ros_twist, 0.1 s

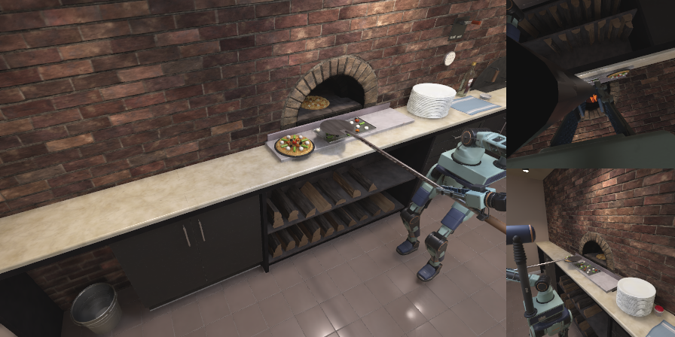R 532 197 144, 1 -90 -43, 100 1 0, 21. Base. Camera 1677 735 1030, -30 -74 -60, -91 41 -5

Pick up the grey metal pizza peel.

twist: {linear: {x: 0.000, y: 0.000, z: 0.000}, angular: {x: 0.00, y: 0.00, z: 0.00}}
gripper: {position: 0.000}
cmd_vel: {linear: {x: -0.190, y: -0.025}, angular: {z: 0.00}}
